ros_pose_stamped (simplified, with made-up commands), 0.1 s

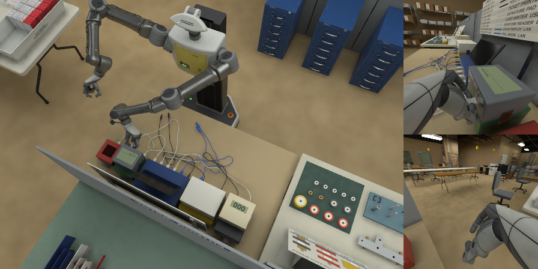R 554 -463 223, 46 26 -85, 50 -87 0, 10, tips 17 32 122, 18 70 123, 7 47 80, -11 43 71. L 705 -129 98, 62 3 -79, 4 -100 -1, 2, tips 18 -39 122, 18 -66 123, 7 -48 68, -12 -47 60. Base. Camera 1136 671 1838, -36 -23 -90, -45 89 -5
right_pose: {position: {x: 0.5540, y: -0.4627, z: 0.2228}, orientation: {x: -0.928, y: -0.248, z: -0.268, w: 0.070}}
right_gripper: {position: 0.0099}
right_thumb: {thumb_x: 0.0166, thumb_y: 0.0321, thumb_z: 0.1223}
right_index: {index_x: 0.0179, index_y: 0.0697, index_z: 0.1234}
right_middle: {middle_x: 0.0071, middle_y: 0.0467, middle_z: 0.0796}
right_ring: {ring_x: -0.0106, ring_y: 0.0432, ring_z: 0.0710}
left_pose: {position: {x: 0.7051, y: -0.1292, z: 0.0981}, orientation: {x: -0.945, y: -0.015, z: -0.326, w: 0.010}}
left_gripper: {position: 0.0019}
left_thumb: {thumb_x: 0.0178, thumb_y: -0.0391, thumb_z: 0.1216}
left_index: {index_x: 0.0185, index_y: -0.0660, index_z: 0.1228}
left_middle: {middle_x: 0.0073, middle_y: -0.0484, middle_z: 0.0675}
left_ring: {ring_x: -0.0115, ring_y: -0.0465, ring_z: 0.0596}
base: {forward: 0.0000, left: 0.0000, turn_left: 0.000}

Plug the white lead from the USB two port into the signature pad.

right_pose: {position: {x: 0.5553, y: -0.4626, z: 0.2220}, orientation: {x: -0.928, y: -0.248, z: -0.267, w: 0.071}}
right_gripper: {position: 0.0098}
right_thumb: {thumb_x: 0.0168, thumb_y: 0.0320, thumb_z: 0.1223}
right_index: {index_x: 0.0176, index_y: 0.0694, index_z: 0.1233}
right_middle: {middle_x: 0.0071, middle_y: 0.0468, middle_z: 0.0798}
right_ring: {ring_x: -0.0104, ring_y: 0.0431, ring_z: 0.0703}
left_pose: {position: {x: 0.7057, y: -0.1279, z: 0.0977}, orientation: {x: -0.945, y: -0.016, z: -0.328, w: 0.011}}
left_gripper: {position: 0.0000}
left_thumb: {thumb_x: 0.0183, thumb_y: -0.0435, thumb_z: 0.1196}
left_index: {index_x: 0.0195, index_y: -0.0600, index_z: 0.1208}
left_middle: {middle_x: 0.0073, middle_y: -0.0484, middle_z: 0.0676}
